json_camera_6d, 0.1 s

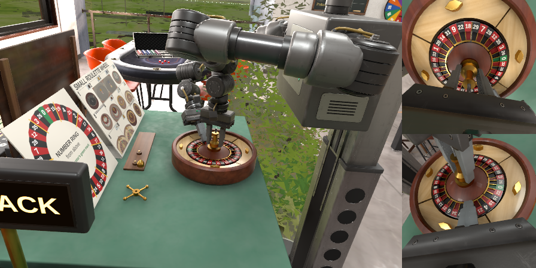R 13 19 1078, 30 91 -28, -89 16 -43, 0. L 49 28 1008, -6 89 45, -89 -25 38, 35. Base. Camera 557, 6 -89 -45
{"right": {"position": [0.013, 0.019, 1.078], "rotation": [0.352, -0.375, -0.858, -0.888, 0.158, -0.433], "gripper": 0.000}, "left": {"position": [0.049, 0.028, 1.008], "rotation": [-0.447, 0.375, -0.812, -0.893, -0.250, 0.375], "gripper": 0.035}, "base": [0.000, 0.000, 0.000]}

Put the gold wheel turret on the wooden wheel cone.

{"right": {"position": [0.013, 0.019, 1.079], "rotation": [0.352, -0.374, -0.858, -0.887, 0.158, -0.433], "gripper": 0.000}, "left": {"position": [0.049, 0.029, 1.008], "rotation": [-0.808, 0.216, -0.548, -0.586, -0.395, 0.708], "gripper": 0.000}, "base": [0.000, 0.000, 0.000]}
